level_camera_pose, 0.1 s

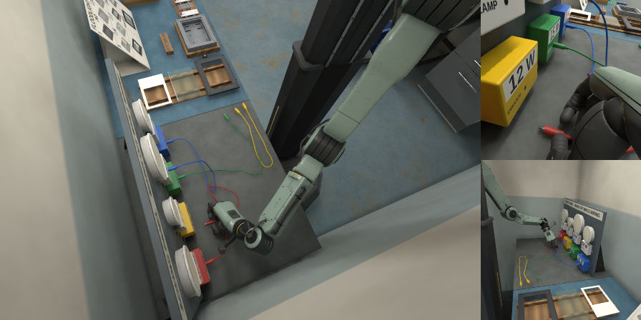R -45 937 122, -43 89 -14, -30 0 95, 7, tips 22 38 128, 24 75 130, 8 52 89, -13 48 80. Base. Camera 946, 6 92 38, 100 -7 0
R489734281457589486470500595007t500500500i500500500m500500500r500500500 B500500500

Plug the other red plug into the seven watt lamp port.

R488737280457589486469500595003t500501500i500495500
